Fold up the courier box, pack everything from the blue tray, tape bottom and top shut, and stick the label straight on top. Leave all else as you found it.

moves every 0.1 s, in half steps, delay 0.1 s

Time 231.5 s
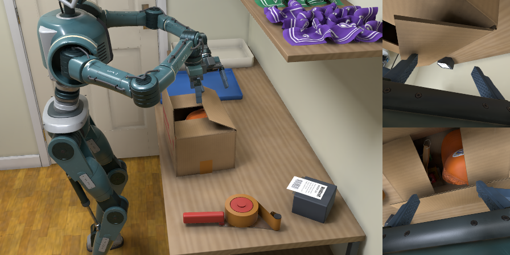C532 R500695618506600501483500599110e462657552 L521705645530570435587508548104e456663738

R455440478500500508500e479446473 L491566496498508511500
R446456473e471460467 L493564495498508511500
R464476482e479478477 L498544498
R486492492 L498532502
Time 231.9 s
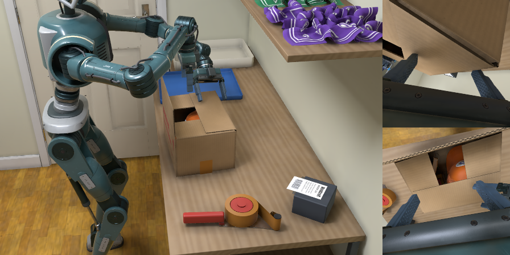C532 R491682614500600500483500599110e458647548 L519715644520569431588518544105e455671735

R502502500
hold
hold
hold
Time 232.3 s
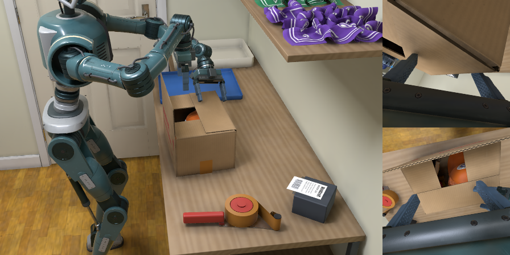C532 R489681613500600500483500599110e457646547 L519716644518568429588521543105e455672734

R506502501
hold
hold
hold
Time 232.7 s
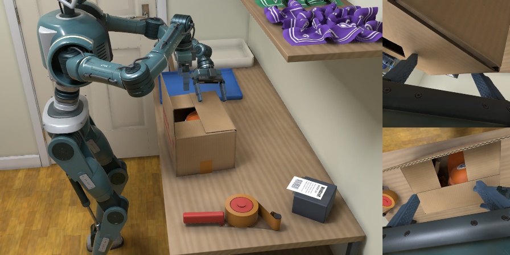C532 R490681613500600500483500599110e458646547 L519716644518568429588521543105e455672734

R460502495500500500460
R419502491500500500460
R400504488500500500460
R408510489500500502460
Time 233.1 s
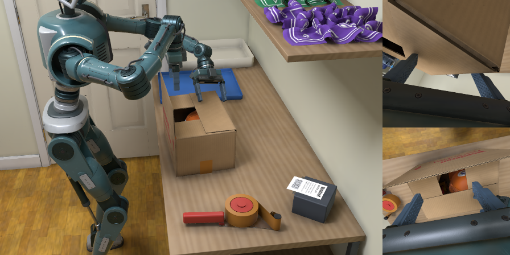C532 R476682611501600500483500599087e453647542 L519716644518568429588521543105e455672734

R444540494500500502460
R484566499500500502460
R527556503500500502467
R554528508
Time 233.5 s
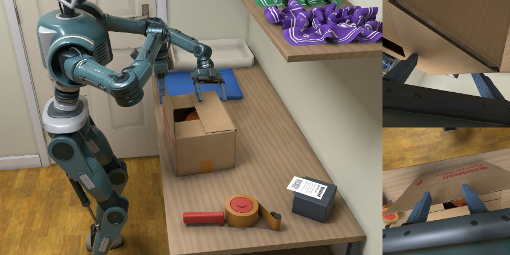C532 R471691611500600500483500599051e450651539 L519716644518568429588521543105e455672734

R567514510e522498522
R567518510
R567524510500502498500
R565536510
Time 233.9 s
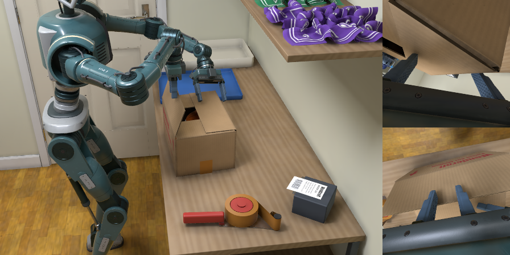C532 R483695613499600500483500599036e455652544 L519716644518568429588521543105e455672734

R561544509
R552552507
R542558506
R533564504
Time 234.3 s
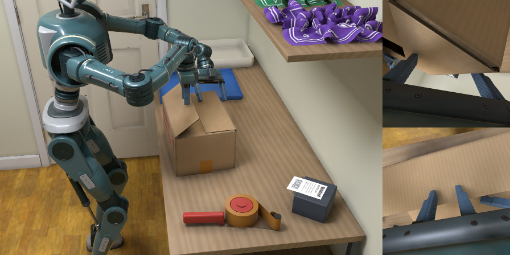C532 R493704615500600500483500599036e458656548 L519716644518568429588521543105e455672734

R523568502
R514568499
R506548499
hold
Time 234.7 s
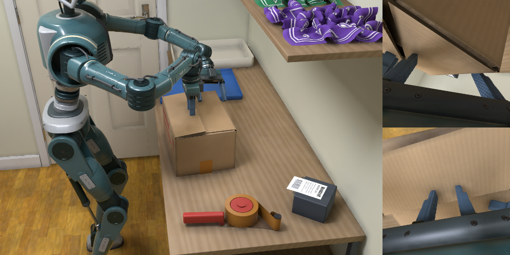C532 R496715615500600500483500599035e459660549 L519716644518568429588521543105e455672734

hold
hold
L501510506514502489496
L501490508519502482500
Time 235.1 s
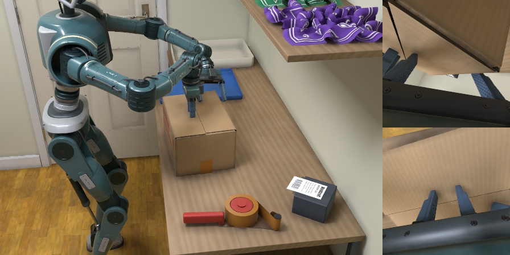C532 R496716615500600500483500599035e459661549 L519716644519569430588519543103e455671734

L503472506521500480500
L498462502519500480496
L465474488514504485500e502454512
L425494471506506491496e497460519
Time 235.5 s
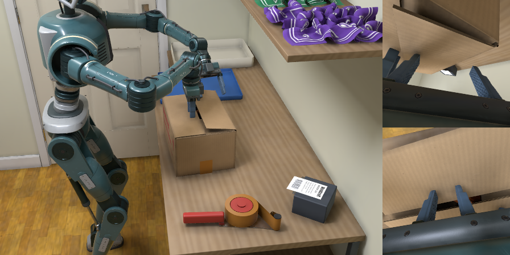C532 R496716615500600500484500599035e459661549 L518709645527574438589505545097e456664736

L401504460503506495500e498472513
L403506459503506495496e499480506
R500504498 L438516473
L475532488500502502496
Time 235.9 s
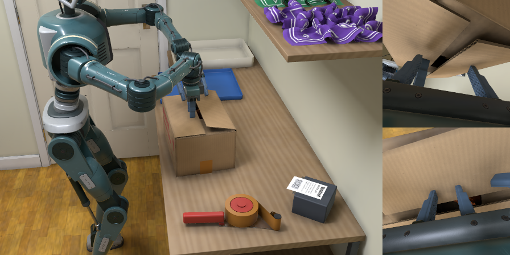C532 R496716615500600500484500599035e459661549 L499710637528574439591499541089e456657739

L495540497
L498538498500500502496
L498530498
L498530498503500506496
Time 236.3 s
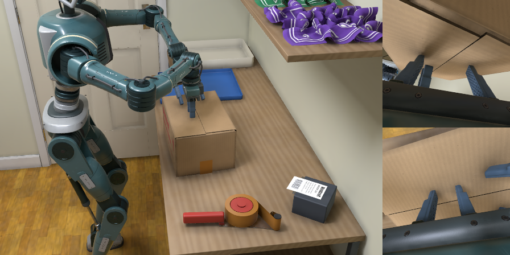C532 R496716615500600500484500599036e459661549 L499713637529573438591498541081e456660739

hold
L498530498
L498530498503500506496
hold
L498530498503500506496
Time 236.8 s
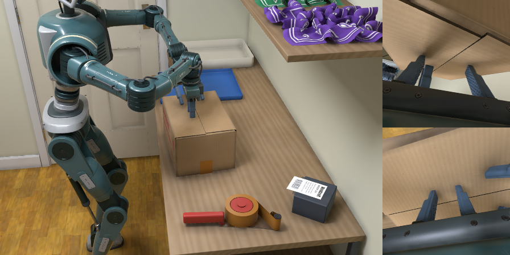C532 R496716615500600500484500599036e459661549 L499713637529573438591498541078e455660739

R501498496500500502529
R504466479500498500500 L498530498505500507496
R510432455502496498500
R514438420501498494500e456466447 L498530498505500505496
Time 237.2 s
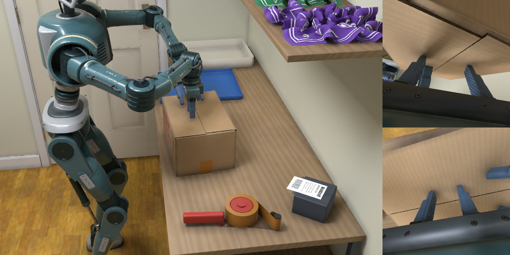C532 R497712612501600500483500598050e457658546 L499713637529573438591498541075e456660739

R519472393502502487500 L498530498503500506500
R520496378501506486500 L498530498503500506496
R521500374503506483500
R521502372501506484500 L498530498505500505496
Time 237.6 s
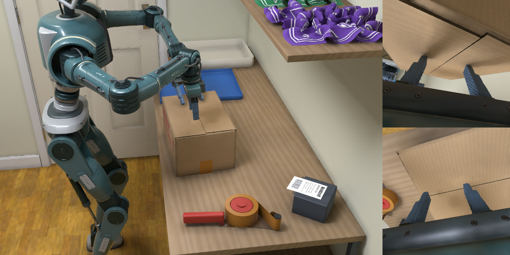C532 R500705590509600501484500599065e442656532 L499713637529572438591498541071e455661739

R521504372501506484500
R523504372501508486500 L498530498503500507496
R523504372501508486500
R521502372501506484500 L498530500505500505496
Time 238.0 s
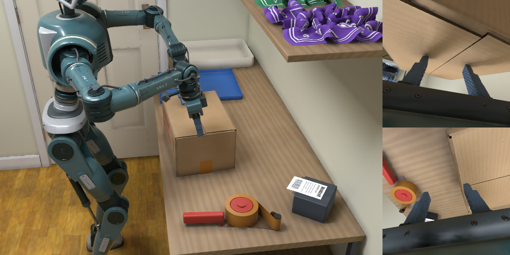C532 R503706567519598502488500599065e429656526 L499713637529573438591498541067e455660739

R521502372501506484500
R521504374501506484500 L498530500505500505496
R520508376501506484500
R511528386502506487500 L498530500503500506496
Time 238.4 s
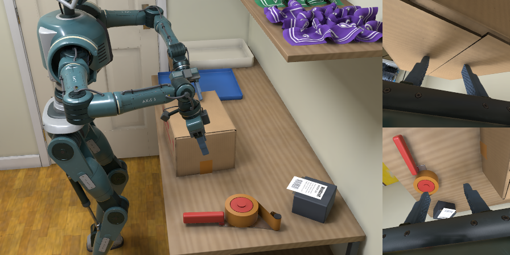C532 R508706537532595502493500600065e415655521 L499713637529573438591498541063e455660739

R500550400500504492500
R490578416 L498530500505500505496
R483592430500502498500
R486568456 L498530500505500507497
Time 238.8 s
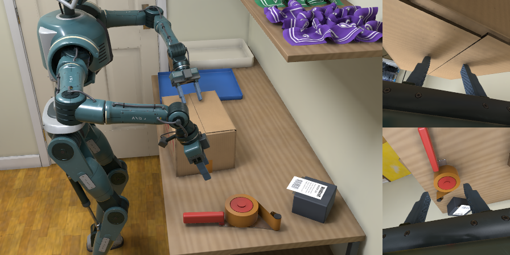C532 R508715519537593502495500600065e413655521 L499713637529572437591498541059e455661739

R495528483
hold
R502502502 L498530500
hold
